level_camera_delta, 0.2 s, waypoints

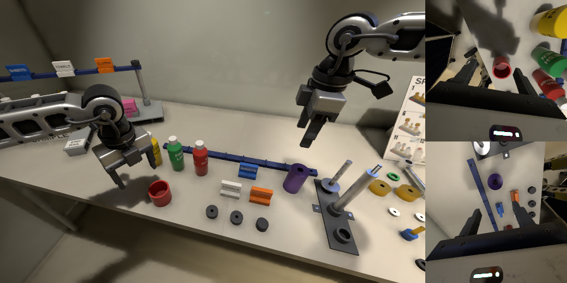R 227 264 327, -1 100 1, -27 0 -96, 68. L -202 368 279, 0 100 0, 70 0 72, 80. Base. Head 0 42. Camera 485, 0 67 74, 100 0 0

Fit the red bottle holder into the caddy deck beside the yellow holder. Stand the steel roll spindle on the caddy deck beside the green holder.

R528493495500482499497 L508505499500505500500
